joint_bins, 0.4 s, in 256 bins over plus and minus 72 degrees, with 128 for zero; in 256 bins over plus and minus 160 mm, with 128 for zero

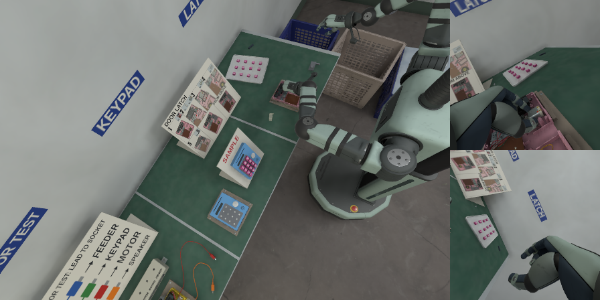R joints 170 22 -30 132 -27 25 -56, 495 -351 233, 49 -15 -86, 86 21 46, 20, tips 12 16 104, 13 62 106, 5 36 62, -9 34 55. L joints 84 -1 80 77 44 43 -17, 558 -147 26, 13 -40 -91, -99 -6 -12, 6, tips 13 -26 104, 13 -53 105, 5 -37 53, -8 -36 47. Torso joints 659. Base. Camera 321 608 1093, 33 -24 -91, -86 -48 -19

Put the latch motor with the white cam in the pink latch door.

128 128 128 128 128 128 128 64 128 128 128 128 128 128 128 128 128 128 128 128 128 128 128 128 128 128 128 25 127 137 131 127 119 131 128 128 128 128 128 128 128 128 128 128
